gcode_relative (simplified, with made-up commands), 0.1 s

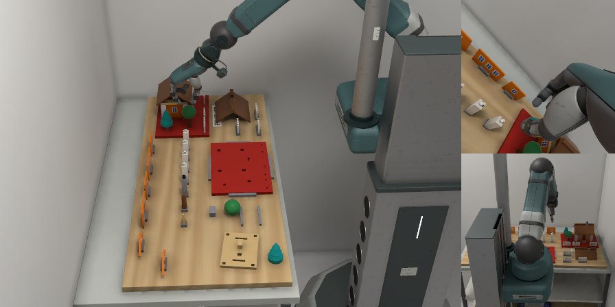R 164 626 194, 13 0 -99, 0 100 0, 14, tips 15 26 124, 16 67 126, 6 44 75. Base. Camera -1356 549 1118, 81 -3 -59, -4 -100 -1

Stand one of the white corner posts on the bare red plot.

G91 G1 X1.3 Y2.2 Z-20.2
